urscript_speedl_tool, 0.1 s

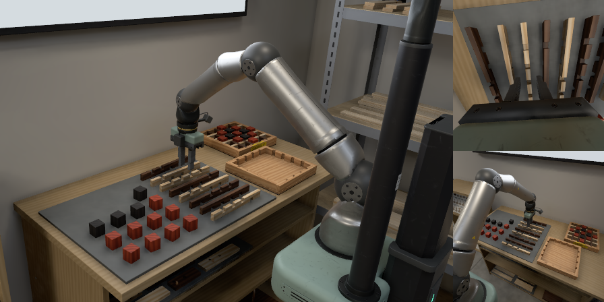R -93 654 1358, 0 100 0, 75 0 -67, 33. Camera 1530, 3 40 91, 100 -6 0

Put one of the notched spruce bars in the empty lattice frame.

speedl(in_tool([-0.001, 0.000, 0.098, 0.00, 0.00, 0.00]), a=5)
rq_move(179)
